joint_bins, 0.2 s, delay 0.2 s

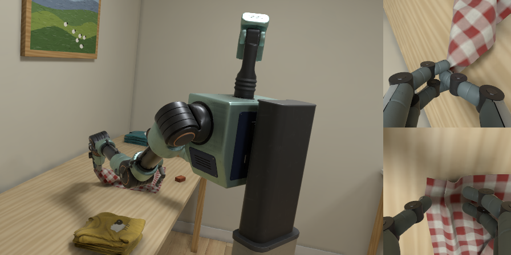R joints 45 -14 52 -10 -98 -37, 627 -112 40, 0 0 -100, 71 71 0, 39, tips 0 -29 145, 12 28 146, -12 28 146. L joints 41 -7 59 14 -57 -15, 771 94 105, 65 -33 -69, -70 11 -71, 0, tips 0 -1 141, 12 -5 146, -12 3 142. Torso joints 711. Base. Camera -661 855 646, 72 -66 -19, -65 -75 12

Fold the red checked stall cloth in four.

128 128 124 128 132 129 86 128 128 128 128 128 128 128 128 128 128 128 128 128 128 128 0 128 128 128 128 128 128 128 128 128 128 128 128 128
